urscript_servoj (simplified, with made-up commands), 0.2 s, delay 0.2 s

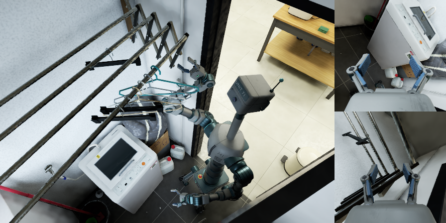R joints 127 20 -8 115 0 -102 80, 153 -345 1849, 61 -32 72, -63 35 69, 64. L joints -3 8 -10 117 -146 57 8, 480 85 929, 68 -54 -50, -29 -82 50, 96. Torso joints 459. Base. Camera 568 396 2749, -19 -48 -86, -90 44 -5
right: servoj([2.2166, 0.3562, -0.1349, 2.0054, -0.0071, -1.7841, 1.4014])
right: rq_move(84)
left: servoj([-0.0443, 0.1329, -0.1796, 2.0378, -2.5568, 1.0005, 0.1312])
left: rq_move(0)
set_torso([0.459])
set_base([0.000, 0.000, 0.0000])

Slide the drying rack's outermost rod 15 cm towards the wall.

right: servoj([2.5081, 0.2759, -0.2615, 1.6069, -0.0484, -1.7754, 1.3239])
left: servoj([-0.0422, 0.1326, -0.1796, 2.0356, -2.5572, 1.0015, 0.1318])
